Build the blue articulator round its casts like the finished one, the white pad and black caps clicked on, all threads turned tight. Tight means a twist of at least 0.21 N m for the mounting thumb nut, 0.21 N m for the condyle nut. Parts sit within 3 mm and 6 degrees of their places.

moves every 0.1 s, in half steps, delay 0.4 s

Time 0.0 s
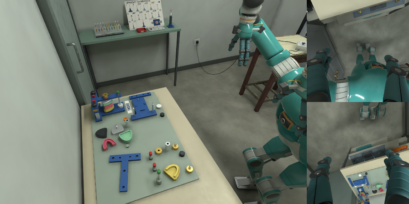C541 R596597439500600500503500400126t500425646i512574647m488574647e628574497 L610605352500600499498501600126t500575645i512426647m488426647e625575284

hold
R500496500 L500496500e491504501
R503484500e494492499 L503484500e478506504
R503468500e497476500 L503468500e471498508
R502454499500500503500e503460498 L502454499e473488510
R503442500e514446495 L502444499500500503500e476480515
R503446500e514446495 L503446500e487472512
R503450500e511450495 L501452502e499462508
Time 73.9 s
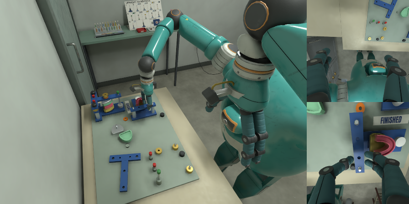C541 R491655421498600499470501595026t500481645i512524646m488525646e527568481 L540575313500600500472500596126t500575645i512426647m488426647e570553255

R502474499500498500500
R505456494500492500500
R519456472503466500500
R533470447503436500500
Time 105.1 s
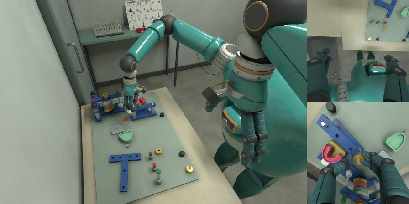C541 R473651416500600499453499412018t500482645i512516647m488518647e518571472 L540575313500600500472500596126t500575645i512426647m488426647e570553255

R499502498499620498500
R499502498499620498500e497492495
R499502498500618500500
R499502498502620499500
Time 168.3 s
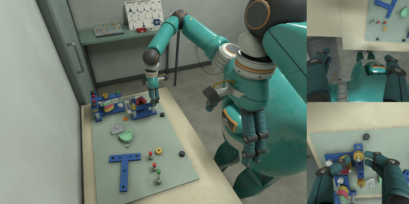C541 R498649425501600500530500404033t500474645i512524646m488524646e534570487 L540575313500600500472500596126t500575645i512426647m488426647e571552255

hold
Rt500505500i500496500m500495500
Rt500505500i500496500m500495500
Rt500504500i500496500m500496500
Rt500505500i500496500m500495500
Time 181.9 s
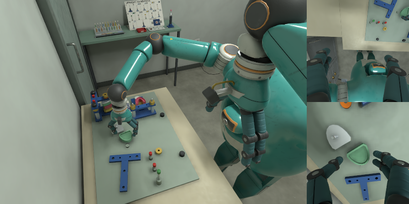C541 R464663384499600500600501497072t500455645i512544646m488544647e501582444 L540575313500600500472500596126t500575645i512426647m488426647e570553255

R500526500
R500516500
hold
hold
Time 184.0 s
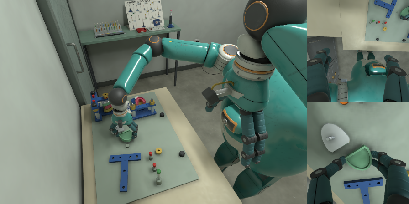C541 R463667384499600500600501497056t500464645i512537646m488538647e501585444 L540575313500600500472500596126t500575645i512426647m488426647e570553255

R505422511499522498500
R509432530500556500500
R515454546500584500500
R517478552500598500500e524476544
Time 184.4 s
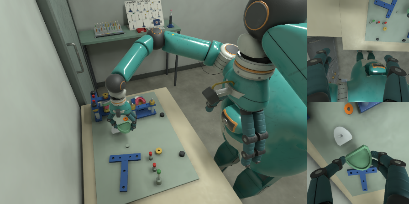C541 R464650384499600500600501497056t500464645i512536646m488538647e503577446 L540575313500600500472500596126t500575645i512426647m488426647e570553255

R517494554499604498500
R516498557499606498500
R519498558502604499500
R518498556502604499500e529488543
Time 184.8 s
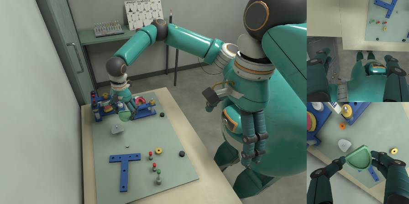C541 R466638391499600500589501454056t500464645i512536646m488538647e506570451 L540575313500600500472500596126t500575645i512426647m488426647e570553255

R518498556502608499500e531486544
R518498556500606500500e534490540
R518498556500604500500e533496543
R519498558499606498500e536498543
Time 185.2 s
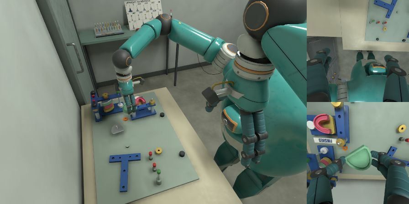C541 R470637403500600500531500405056t500464645i512536646m488538647e512567462 L540575313500600500472500596126t500575645i512426647m488426647e570553255

R518494556500606500500e536496540
R518498556502606499500e536502540
R518498556500608500500e539504541
R518502556500606500500e540504538
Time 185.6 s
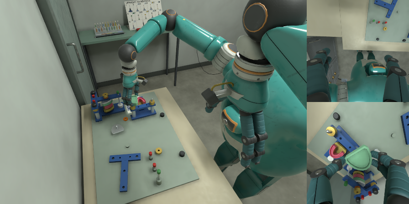C541 R474637415500600500455500411056t500464645i512536646m488538647e519566471 L540575313500600500472500596126t500575645i512426647m488426647e570553255

R516516550500594500500e536504533
R513548542502578499500
R509566526502552499500
R503566510500522500500
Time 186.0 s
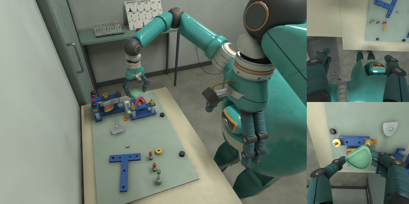C541 R478637427500600499405500470056t500464645i512536646m488538647e527566480 L540575313500600500472500596126t500575645i512426647m488426647e570553255

R501550502
R500524500
hold
hold
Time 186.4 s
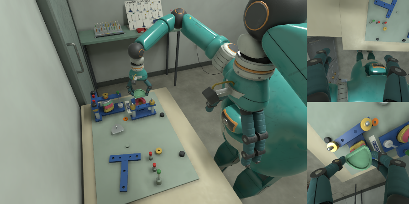C541 R481647434501600500402501518056t500464645i512536646m488538647e532568485 L540575313500600500472500596126t500575645i512426647m488426647e570553255

hold
R500504500
R499508498
R500512500
R500510500
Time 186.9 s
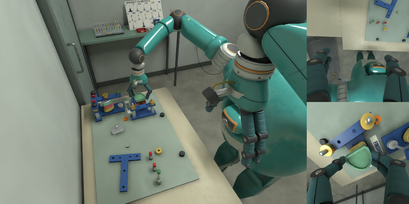C541 R481652434500600499402501518056t500464645i512536646m488538647e531569484 L540575313500600500472500596126t500575645i512426647m488426647e570553255

R500506500
hold
R500500500500502500500
hold
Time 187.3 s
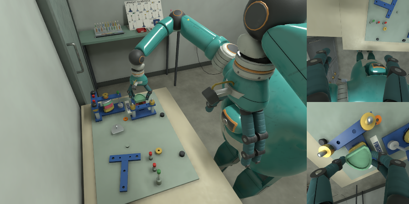C541 R481653434500600499402501518056t500464645i512536646m488538647e530569484 L540575313500600500472500596126t500575645i512426647m488426647e570553255

hold
Rt500515497i500487498m500487498
Rt500505500i500496500m500495500
Rt500499500i500501500m500501500
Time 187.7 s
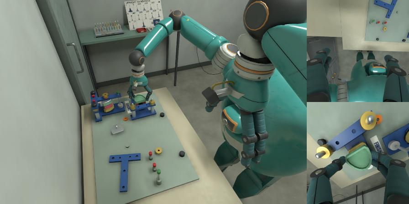C541 R481654434500600499402501519056t500464645i512536646m488538647e530570484 L540575313500600500472500596126t500575645i512426647m488426647e570553255

Rt500498500i500502500m500502500
Rt500497500i500503500m500503500
Rt500497500i500504500m500504500
Ri500503500m500503500
Rt500497500m500501500
Rt500498500
R500498500m500499500
R500494500
R499476498
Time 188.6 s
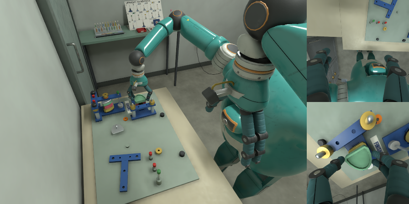C541 R481654434500600499402501519067t500458645i512541647m488542647e530570484 L540575313500600500472500596126t500575645i512426647m488426647e570553255

R495458493500504500500
R479452474500518500500
R462460451500536500500
R443476428500552500500e441482434
R433492413500562500500
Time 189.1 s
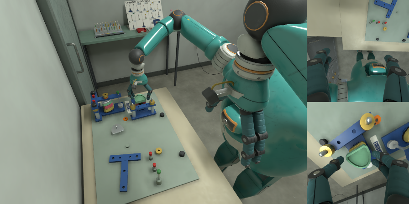C541 R481651434500600499402500519067t500457645i512541647m488542647e531569484 L540575313500600500472500596126t500575645i512426647m488426647e570553255

R428500406501564502500
R429504408500564500500
R431506411498564501500
R438518417498560501500
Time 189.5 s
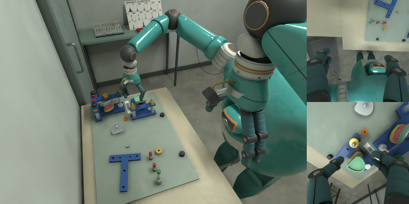C541 R471644423500600500412501547067t500457645i512541647m488542647e524567477 L540575313500600500472500596126t500575645i512426647m488426647e570553255

R456544443501542502500e465522427
R475566469501524502500e476528453
R489570488e485528476
R496558498498502501500
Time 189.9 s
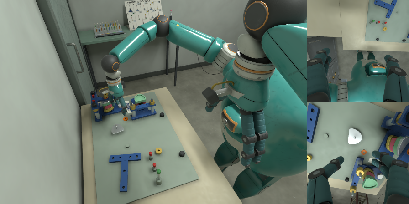C541 R456644403500600500443500582067t500457645i512541647m488542647e509567456 L540575313500600500472500596126t500575645i512426647m488426647e570553255

R500534500
R500512500
hold
R501500502
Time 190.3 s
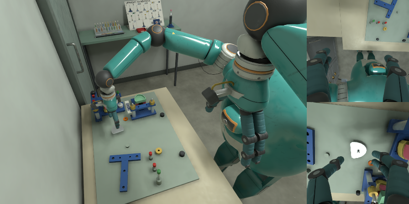C541 R451657397500600501457499590067t500457645i512541647m488542647e503573444 L540575313500600500472500596126t500575645i512426647m488426647e570553255

R501504502
R498520501t500504500i500497500m500497500
R498540501500502500500t500502500i500498500
R500548500t500505500i500496500m500496500
R500546500t500501500i500499500m500499500
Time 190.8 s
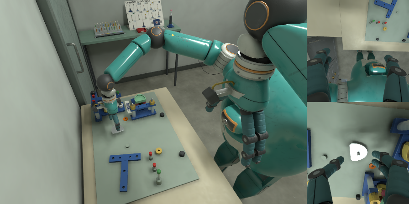C541 R451660397499600500457500590067t500457645i512541647m488542647e503575444 L540575313500600500472500596126t500575645i512426647m488426647e570553255

R500528500t500499500
Rt500499500i500501500
R500500500t500499500
hold
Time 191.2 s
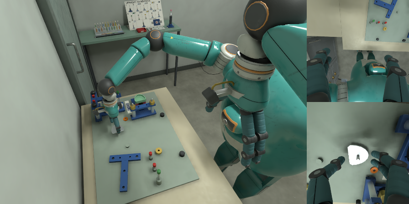C541 R451667397500600500458500591062t500460645i512539647m488539647e502579443 L540575313500600500472500596126t500575645i512426647m488426647e570553255

Rt500504500i500496500m500496500
Rt500505500i500495500m500495500
Rt500505500i500495500m500495500
Rt500505500i500495500m500495500
Rt500505500i500495500m500495500
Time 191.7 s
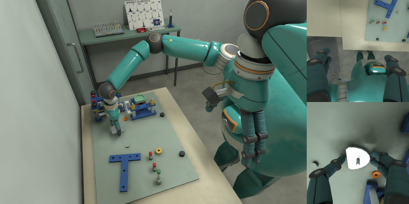C541 R451671397499600500458500591062t500460645i512539647m488539647e501581443 L540575313500600500472500596126t500575645i512426647m488426647e570553255

Rt500501500i500495500m500499500
Rt500505499i500497499m500497499
Rt500510498i500494499m500493499
R500496500t500515497i500491498m500490498
R500472500m500490498
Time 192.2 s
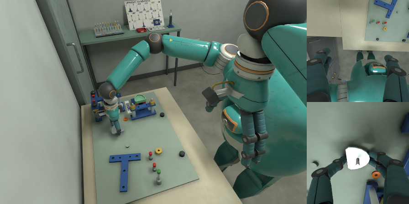C541 R451671397499600500458500591052t500465646i512533647m488534647e501581443 L540575313500600500472500596126t500575645i512426647m488426647e570553255

R500446500t500514497i500489498m500488498
R500426500
R501420502e512456506
R501412502
R505414507
R524428530502502499500
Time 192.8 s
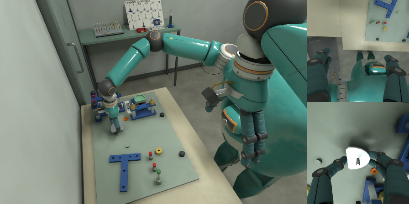C541 R451665397499600500458500591049t500467645i512533647m488533647e502578444 L540575313500600500472500596126t500575645i512426647m488426647e570553255

R542442559500504500500
R559464586500506500500
R571484599500506500500e565482601
R575494604502508499500e571488599
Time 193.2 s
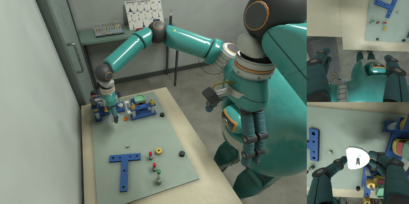C541 R451647398499600500458500591049t500467645i512533647m488533647e505569447 L540575313500600500472500596126t500575645i512426647m488426647e570553255

R574496600500508500500
R567516590500508497500
R554528575
R532546548500504497500
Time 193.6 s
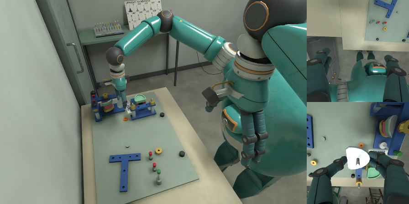C541 R463639414499600500461500592049t500467645i512533647m488533647e516564465 L540575313500600500472500596126t500575645i512426647m488426647e571552255

R513548518
R502532503
hold
hold
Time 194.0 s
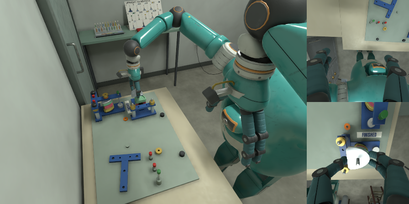C541 R478642433500600500466500594049t500467645i512533647m488533647e531566483 L540575313500600500472500596126t500575645i512426647m488426647e570553255

hold
R499504498
R499510498501498502500
R499512498
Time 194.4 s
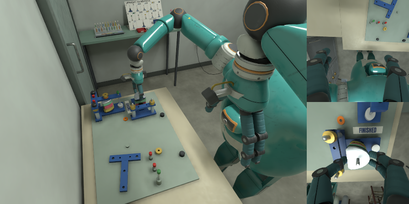C541 R480649435501600499467501594049t500467645i512533647m488533647e531567484 L540575313500600500472500596126t500575645i512426647m488426647e570553255

R500512500
hold
hold
hold
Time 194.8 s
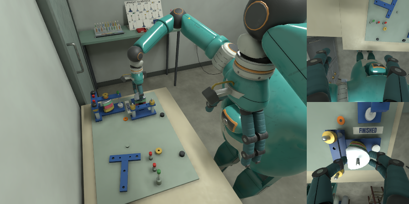C541 R479650435500600500467500594049t500467645i512533647m488533647e531568484 L540575313500600500472500596126t500575645i512426647m488426647e570553255

Rt500507499i500494499m500494499
Rt500501500i500499500m500499500
Rt500498500i500502500m500502500
Rt500497500i500503500m500503500
Rt500497500i500504500m500504500
Rt500497500
hold
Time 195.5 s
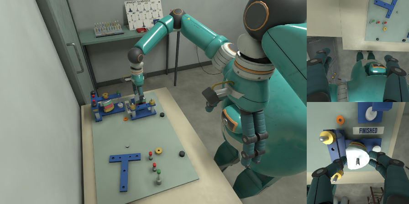C541 R479651435500600500466500594052t500465646i512534647m488534647e531568484 L540575313500600500472500596126t500575645i512426647m488426647e570553255

hold
Rt500499500
R500498500
R500484500
R500460500
R500438500
R500424500
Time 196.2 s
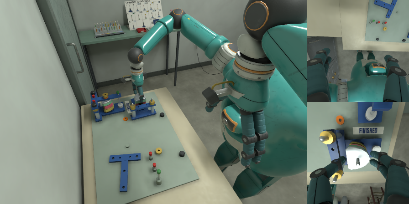C541 R479651435500600500466500594059t500462646i512538647m488538647e531568484 L540575313500600500472500596126t500575645i512426647m488426647e570553255

R500422490499496498500
R497428472500488500500e495478486
R492458444500476500500e474474467
R488502415500464500500
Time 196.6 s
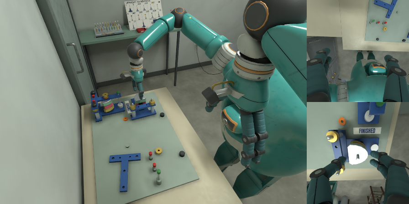C541 R479644435500600500466500594059t500461646i512538647m488538647e532567485 L540575313500600500472500596126t500575645i512426647m488426647e570553255

R485536397502458499500
R484548391500456500500
R482546390498456501500
R484546391498454501500e440506413
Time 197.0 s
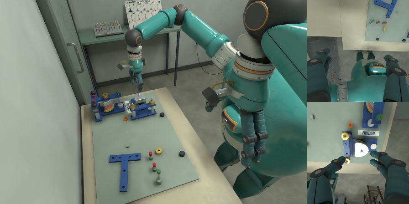C541 R479630429499600499458500591059t500461646i512538647m488538647e531563482 L540575313500600500472500596126t500575645i512426647m488426647e570553255

R485546390500454500500
R486546392500456500500
R485546393498456501500
R485548393498454501500
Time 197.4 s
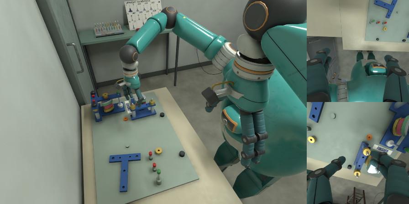C541 R475638407500600500431500573059t500461646i512538647m488538647e517562466 L540575313500600500472500596126t500575645i512426647m488426647e570553255

R485548393498456501500e469532399
R486548392500456500500
R486544394500456500500
R487546396500456500500
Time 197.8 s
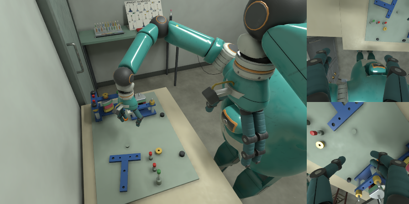C541 R472648384500600500411500546059t500461646i512538647m488538647e505567446 L540575313500600500472500596126t500575645i512426647m488426647e570553255

R488544411498462501500
R492540434498472501500
R494528465500484503500
R498514487
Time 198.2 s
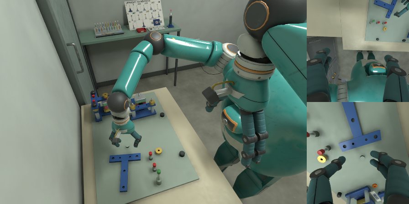C541 R468658361500600501401500514059t500461646i512538647m488538647e500575423 L540575313500600500472500596126t500575645i512426647m488426647e570553255

hold
hold
hold
R500516500t500509500i500492500m500492500
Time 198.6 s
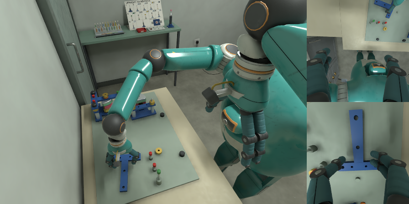C541 R466666346499600501400499492059t500461646i512538647m488538647e500585408 L540575313500600500472500596126t500575645i512426647m488426647e570553255

R500530500499500498500t500502500i500499500m500499500
R500526500t500507499i500495499m500495499
Rt500505500i500495500m500495500
R500502500
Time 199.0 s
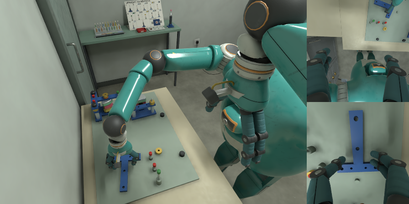C541 R466667346499600501400499491059t500461646i512538647m488538647e500585408 L540575313500600500472500596126t500575645i512426647m488426647e570553255

Rt500505500i500496500
Ri500495500m500495500
Rm500495500
Rt500505500i500495500m500495500
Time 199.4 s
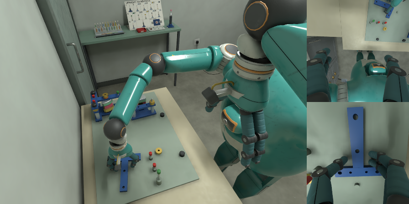C541 R466671345499600500400499491048t500468645i512533646m488533646e500588408 L540575313500600500472500596126t500575645i512426647m488426647e570553255

Ri500495500m500495500
Rt500505500i500495500m500494500
Rt500505500i500495500
Rt500505500i500495500m500494499
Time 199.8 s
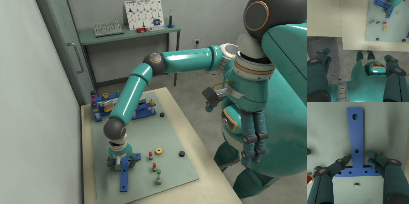C541 R466671345499600500400499491039t500472645i512527646m488531647e500588407 L540575313500600500472500596126t500575645i512426647m488426647e570553255

Rt500499500i500495500m500494499
Ri500501500m500494500
Rt500498500m500495500
Rm500495500
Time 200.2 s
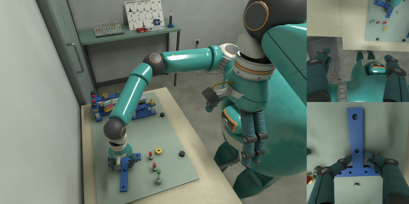C541 R466671345499600500400499491031t500477646i512522646m488529647e500588407 L540575313500600500472500596126t500575645i512426647m488426647e570553255

Rm500495500
Rm500495500
Rm500495500
Rt500503499i500498499m500498499
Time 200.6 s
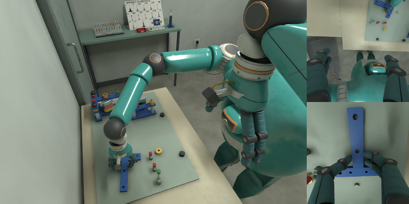C541 R466671345499600500400499491028t500477646i512521647m488523647e500588408 L540575313500600500472500596126t500575645i512426647m488426647e570553255

Rt500509497i500494498m500494497
Rt500514495i500490497m500490496
Rt500515495i500489497m500488496
R500500500
R500498500t500513496m500488497
R500490500i500489497
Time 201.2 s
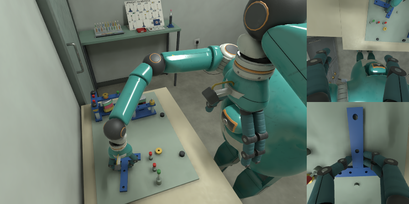C541 R466671345499600500400499491025t500478645i512521646m488520646e500588407 L540575313500600500472500596126t500575645i512426647m488426647e570553255

R500470503500498500500e501476504
R500450510500488500500e502462516
R506442535500458500500e498458546
R511446563500428500500e496460577
R512452582500408500500e499466594
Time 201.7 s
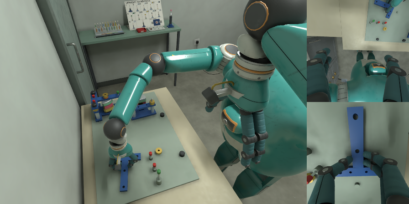C541 R466670346499600500400499491023t500479645i512519646m488519646e500588408 L540575313500600500472500596126t500575645i512426647m488426647e570553255

R512460589500400500500e504472598
R514464591500396500500e510476596
R515466593502394499500e515482593
R514464591502394499500e521484591
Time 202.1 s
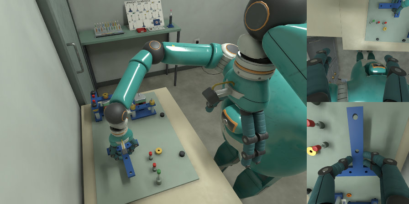C541 R468659355499600500411499455023t500479645i512519646m488519647e499580417 L540575313500600500472500596126t500575645i512426647m488426647e570553255

R514466591500394500500e526484587
R515466593500394500500
R515462590502394499500
R516464592502394499500
